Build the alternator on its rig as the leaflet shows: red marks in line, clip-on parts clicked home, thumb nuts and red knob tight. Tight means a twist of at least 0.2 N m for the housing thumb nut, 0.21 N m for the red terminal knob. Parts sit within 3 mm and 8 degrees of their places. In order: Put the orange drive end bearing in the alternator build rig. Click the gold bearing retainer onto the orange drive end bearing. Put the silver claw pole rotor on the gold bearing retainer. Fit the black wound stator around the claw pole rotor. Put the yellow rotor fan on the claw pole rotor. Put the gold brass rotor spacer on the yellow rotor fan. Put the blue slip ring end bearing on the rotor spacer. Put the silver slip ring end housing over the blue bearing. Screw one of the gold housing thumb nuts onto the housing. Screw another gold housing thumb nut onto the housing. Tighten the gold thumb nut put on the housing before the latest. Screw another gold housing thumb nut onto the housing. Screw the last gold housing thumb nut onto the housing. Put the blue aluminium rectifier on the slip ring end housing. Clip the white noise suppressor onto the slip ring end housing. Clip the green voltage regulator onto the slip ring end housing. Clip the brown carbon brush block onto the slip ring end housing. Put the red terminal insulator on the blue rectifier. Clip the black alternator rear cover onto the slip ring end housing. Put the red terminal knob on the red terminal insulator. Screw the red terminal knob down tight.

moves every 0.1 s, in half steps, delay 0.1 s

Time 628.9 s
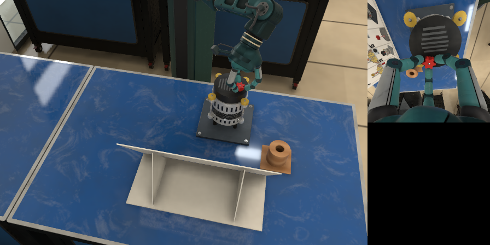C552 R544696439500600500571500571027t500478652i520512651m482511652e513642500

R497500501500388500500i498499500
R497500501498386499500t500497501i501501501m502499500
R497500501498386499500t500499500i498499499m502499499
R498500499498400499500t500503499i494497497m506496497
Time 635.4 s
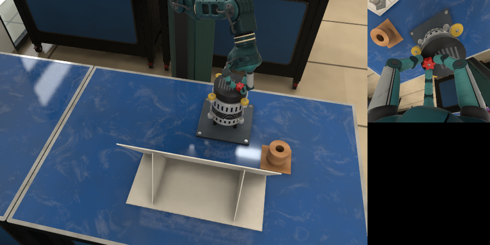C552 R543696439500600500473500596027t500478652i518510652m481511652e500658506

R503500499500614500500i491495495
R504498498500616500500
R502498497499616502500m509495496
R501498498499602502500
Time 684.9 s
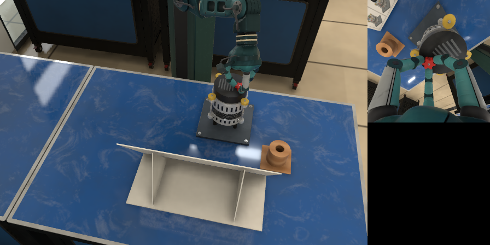C552 R543696439500600501504499600024t500480651i518510651m482510652e503656506

R501500498499616502500
R501500498501610503500
R498498499501584503500
R500498500499558502500
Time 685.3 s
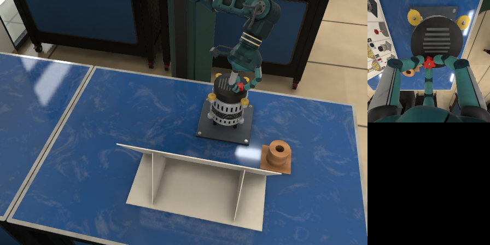C552 R543696439500600500574500567024t500480651i518511651m483510651e511644501

R500498500500544500500
R500500500500542500500
R498500499500542500500
R499500502500534500500t500503499i495497498m504497498
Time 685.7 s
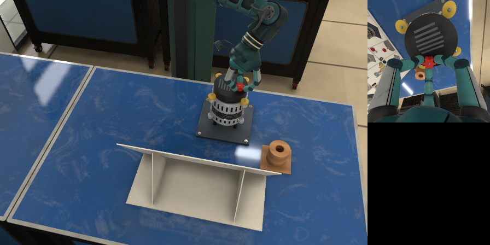C552 R543696439500600499592501540024t500480651i519511651m484509651e516633496

R499498502t500501500i499499500m501500500
R500498500501496498500t500499500i501500500m499501500
R500500500501476498500
R500500500500460500500
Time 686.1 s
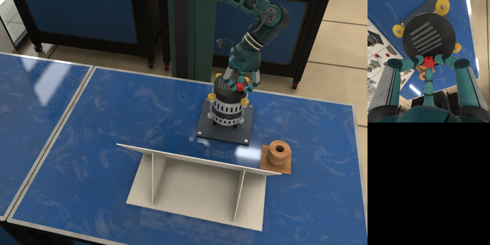C552 R543696439500600500594500533027t500478652i520512652m483510651e517627494

R499500502500454500500
R499500502500454500500
R499500502500442500500i498499499
R500500500500416500500
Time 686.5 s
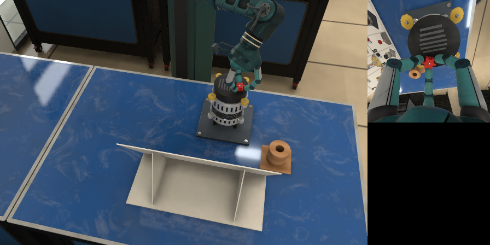C552 R543696439500600500581500559028t500478651i520512652m482510651e513640499

R500502500500396500500i499500500
R497500501500388500500
R497500501498386499500t500498501i502501501m502499501
R498500499498384499500i501501501m498501501
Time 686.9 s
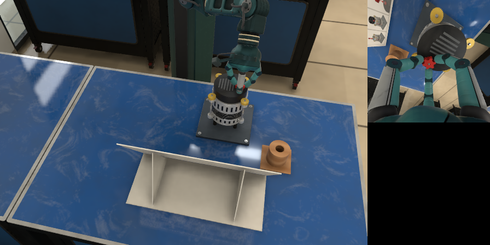C552 R543696439500600501514499599027t500478651i520512652m482511652e506653505

R498500499500406500500t500502500i496498499m503498499
R498500499500452500500t500506497i492495496m507496496
R500502500501508498500t500508497i490494495m510494495
R499500502501564498500t500504498i493496497m508495496
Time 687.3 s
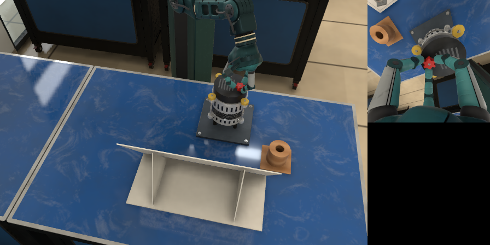C552 R543696439499600500463500593026t500480651i519511652m482511652e500658506

R500500500500600500500t500501499i495497498m506496497
R500500500499614502500t500502499
R501500498499616502500t500504499i495497498m507496497
R501500498500614500500t500505499i494496498m508495497
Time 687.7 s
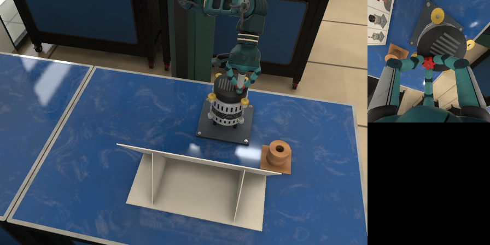C552 R543696440500600500532500595025t500479651i518510651m482510651e505654505

R501498498499600502500t500506498i493496497m508495496
R498498499501574503500t500505498i493496497m506496497
R498498499500552500500t500503499i495497498m503498499
R500498500500542500500i494496497m504497498
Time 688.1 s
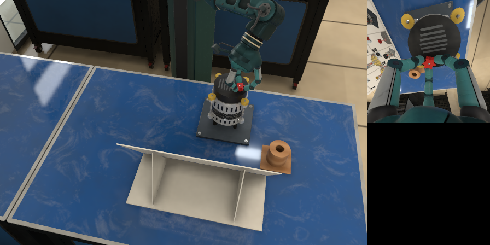C552 R543696439500600500580500560024t500480651i519511652m483510651e513640499

R500498500500540500500t500504498i493495496m506496497
R500500500500540500500t500505497i491494495m508495496
R500500500500528500500i491494496
Rt500505498i492495497m506497498
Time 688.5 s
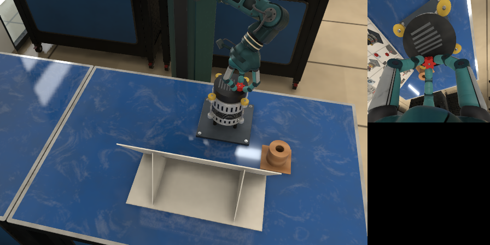C552 R543696439500600500595500531024t500480651i519511651m483510651e517628494

Rt500506498i492494496m506496497
Ri492494496
Rt500505498i493495497m506497498
Rt500502499i497498499m502499499
Rt500499500i501500500m499500500
R500500500500484500500
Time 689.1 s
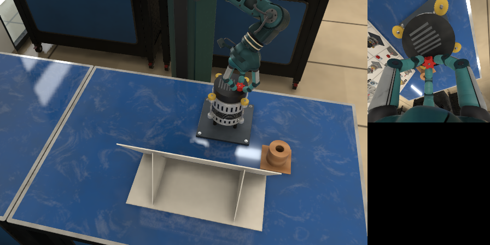C552 R543696439500600500596500529025t500479651i519511651m483510651e518624493

R500500500500466500500
R499502502500458500500
R499500502500456500500
R499500502500452500500t500501500i498499500
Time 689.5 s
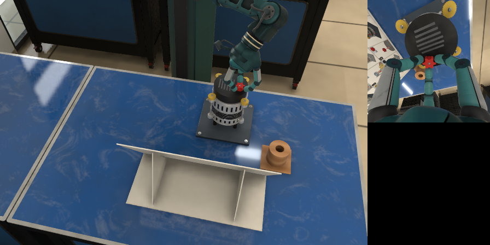C552 R543696439500600500590500543027t500478651i520512652m482510651e515635497

R499500502500432500500m501499500
R500502500500406500500
R497502501500390500500i498499499
R497500501500386500500t500499501i499499500m499500501
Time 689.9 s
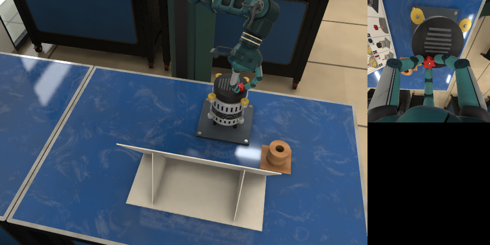C552 R544696439500600500555500584027t500478652i520512652m482510652e510648503

R498500499500386500500t500502500i495497499m503498499
R498500499500388500500t500505498i492495496m508495496
R498500499498424499500t500507497i489494495m510494495
hold
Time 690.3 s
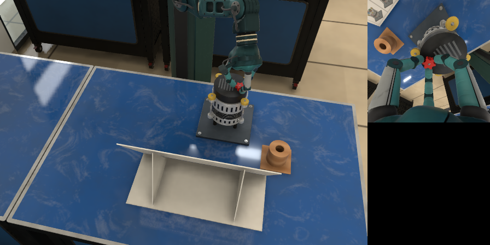C552 R543696439499600500475500597025t500479652i518511652m483510652e501658506

R498500499501532498500i491495496
R498500499503582499500
R501500498502608501500
R501500498500614500500
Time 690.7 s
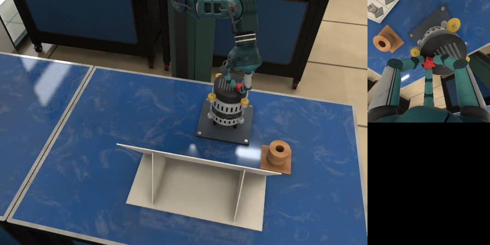C552 R543696440500600500490500599024t500480651i517510651m483510652e502657506

R501498498499614502500m510494495
R501498498499614502500
R501498498499592502500
R498498499501564503500
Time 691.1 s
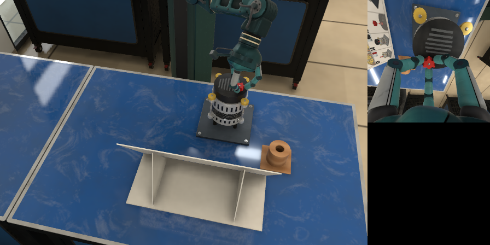C552 R543696439501600500566500575024t500480651i518511652m483510651e511646501

R498498499502546501500
R498498499500542500500
R498500499500542500500m508496497
R499500502502536501500t500504499i493496497m505497498
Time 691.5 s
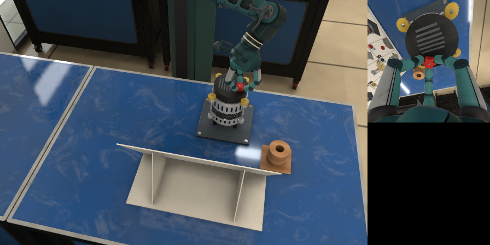C552 R543696439500600499589500545024t500480651i519511652m484509651e515634496

R499498502502520501500t500501500i498499500m501500500
R499498502500502500500t500499500i500500499m499501500
R500500500500480500500i501500500
R499500502500462500500
